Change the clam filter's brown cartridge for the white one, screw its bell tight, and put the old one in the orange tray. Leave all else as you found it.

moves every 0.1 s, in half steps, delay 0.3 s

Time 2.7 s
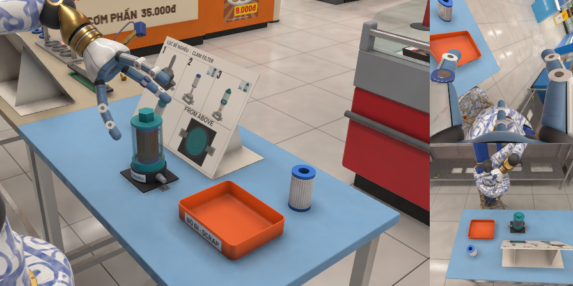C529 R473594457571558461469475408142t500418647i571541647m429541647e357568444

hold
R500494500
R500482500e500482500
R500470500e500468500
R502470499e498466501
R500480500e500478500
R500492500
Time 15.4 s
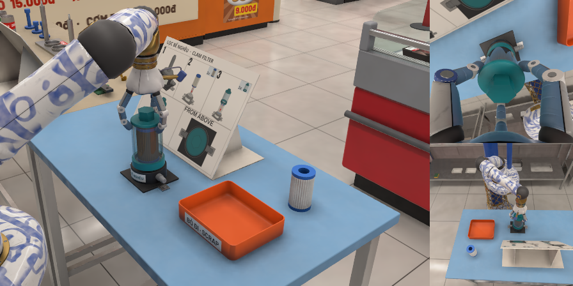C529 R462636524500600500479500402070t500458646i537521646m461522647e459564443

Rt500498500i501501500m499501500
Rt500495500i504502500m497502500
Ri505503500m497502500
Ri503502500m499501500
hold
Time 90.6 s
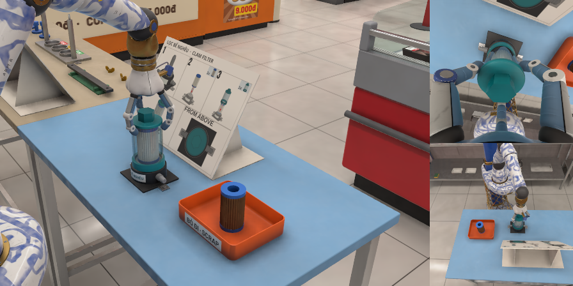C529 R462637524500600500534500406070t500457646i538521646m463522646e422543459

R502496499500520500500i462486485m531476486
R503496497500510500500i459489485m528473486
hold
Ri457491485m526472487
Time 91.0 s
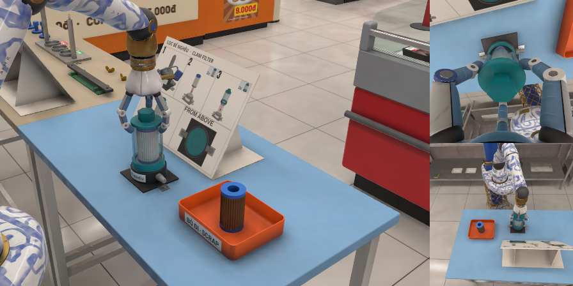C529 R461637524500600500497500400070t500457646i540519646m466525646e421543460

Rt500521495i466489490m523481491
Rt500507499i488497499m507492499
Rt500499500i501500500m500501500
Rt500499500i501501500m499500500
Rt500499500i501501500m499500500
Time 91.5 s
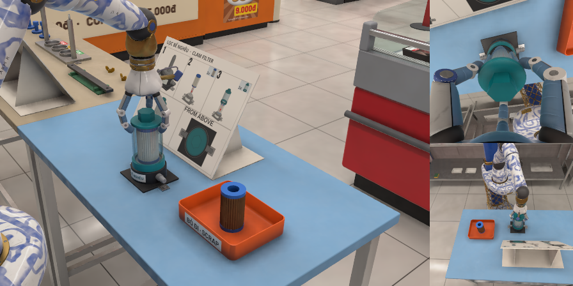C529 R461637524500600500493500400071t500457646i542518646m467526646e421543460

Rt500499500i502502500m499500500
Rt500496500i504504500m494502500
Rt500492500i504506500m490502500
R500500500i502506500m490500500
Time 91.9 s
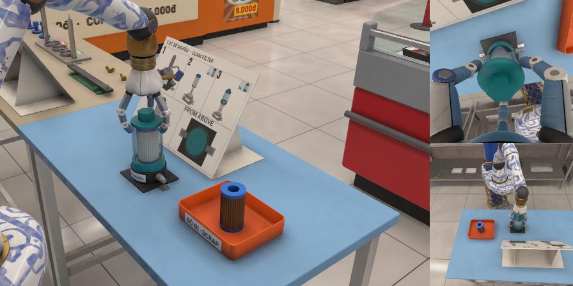C529 R462637523500600500491500400076t500454646i543518646m465527646e421543460

Rt500497500m494499500
R500496500t500499500i501504500m497499500
R500472500t500494500i506505500m494502500
R500444500t500488500i510507500m489505500
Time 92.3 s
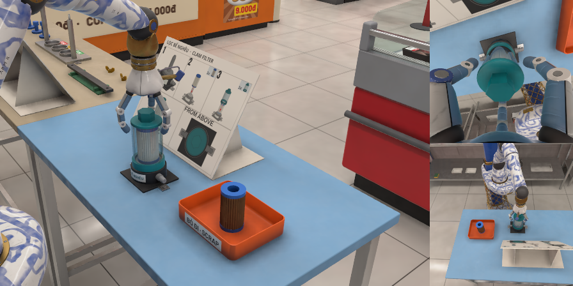C529 R462637523500600500490500401089t500447646i547523647m456529647e421543460

R499426498503500497500t500485500i514509500m485508500
R497420497506500495500t500485501i515510500m484509500
R494428492515500490500t500483500i515509500m484509500
R493442488523500487500t500490501
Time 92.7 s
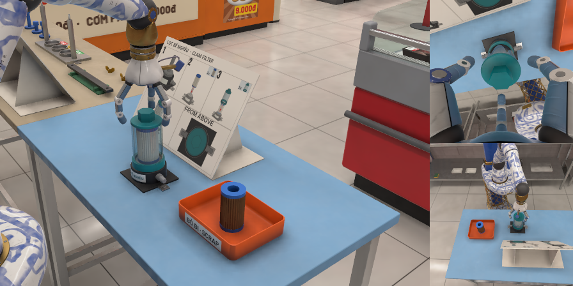C529 R462628523500600500490501400107t500438647i553530647m447531647e420542459

R493454485527500483500t500493500
R493464488529500481500t500496499
R491472489527500483500t500499499
R493474488527500483500
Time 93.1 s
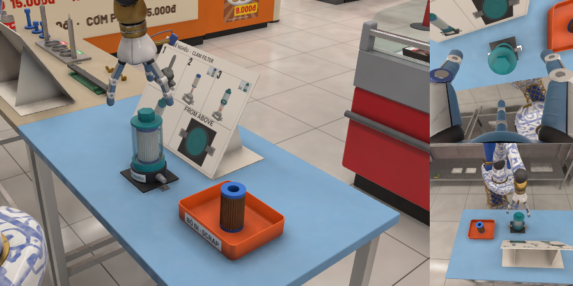C529 R461614522509599514491515402142t500420647i570541647m429541647e413534449

R493474488529500481500
R493474488529500481500
R493476488527500483500
R493478488527500483500
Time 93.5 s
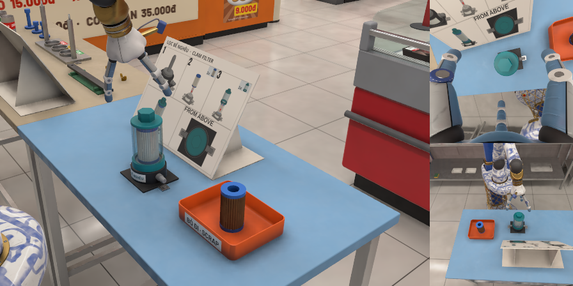C529 R460607520522591535494537407142t500418646i571541647m429541647e405527434

R493476488527500483500
R494478489526500484500
R496486495515500490500
R499496498505500496500
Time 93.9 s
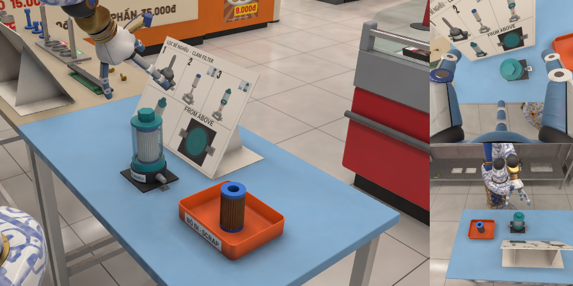C529 R458603518533579551500554416142t500418646i571541647m429541647e398525421

hold
hold
hold
hold
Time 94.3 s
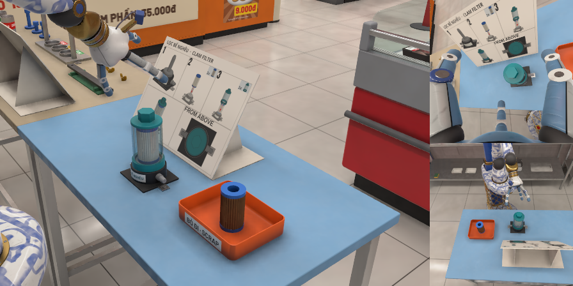C529 R458599517539570560505564423142t500418646i571541647m429541647e394524415

hold
hold
hold
hold
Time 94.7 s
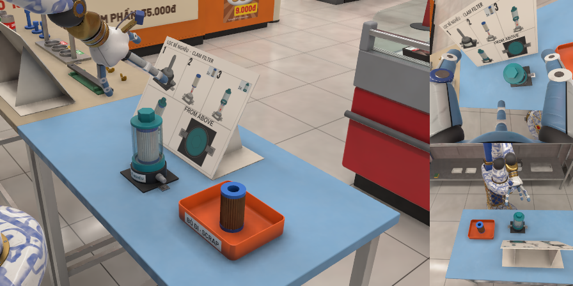C529 R458599517539570560504564423142t500418646i571541647m429541647e394524415

hold
hold
hold
hold
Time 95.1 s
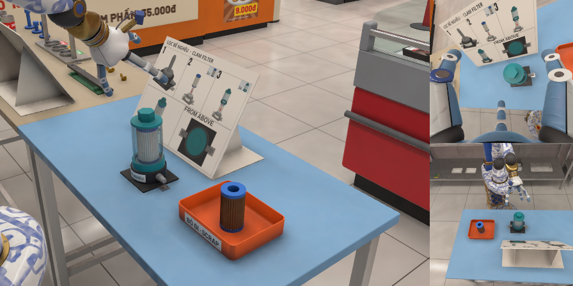C529 R458599517539570560504564423142t500418646i571541647m429541647e394524415

done
